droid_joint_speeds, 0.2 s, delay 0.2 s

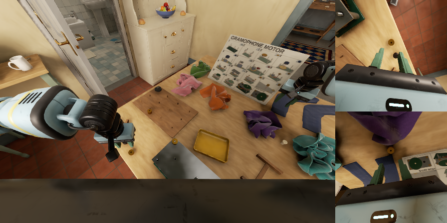R joints 122 57 -120 55 98 -65 -138, 581 -608 98, 14 -15 -98, 70 71 -1, 40. L joints 105 47 -91 135 -101 89 93, 346 168 106, 1 1 -100, -8 100 1, 39. Torso joints 432. Base. Head 0 52. Camera 176 0 535, 62 0 -79, 0 -100 0

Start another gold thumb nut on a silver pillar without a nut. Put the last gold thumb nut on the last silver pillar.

[0.01, 0.01, 0.00, 0.02, -0.01, 0.00, 0.02, 0.64, 0.00, 0.01, 0.00, 0.01, 0.00, 0.00, 0.00, 0.64, 0.000, 0.003, 0.000, 0.01, 0.00, 0.00]
